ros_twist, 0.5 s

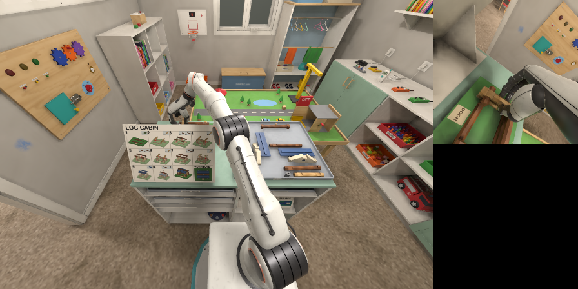R 719 378 96, 0 -6 -100, 1 100 -6, 17, tips 21 47 177, 33 85 177, 9 85 178, -14 61 79, -31 60 72. Base. Head 0 48. Camera 21 158 692, 67 0 -74, 0 -100 0

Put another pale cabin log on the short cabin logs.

twist: {linear: {x: 0.006, y: 0.003, z: -0.001}, angular: {x: 0.00, y: 0.00, z: 0.00}}
gripper: {position: 0.002}
thumb: {thumb_x: 0.000, thumb_y: 0.000, thumb_z: 0.000}
index: {index_x: 0.000, index_y: 0.000, index_z: 0.000}
middle: {middle_x: 0.000, middle_y: 0.000, middle_z: 0.000}
ring: {ring_x: 0.000, ring_y: 0.000, ring_z: 0.000}
little: {little_x: 0.000, little_y: 0.000, little_z: 0.000}
cmd_vel: {linear: {x: 0.000, y: 0.000}, angular: {z: 0.000}}
head: {pan: 0.00, tilt: 0.00}
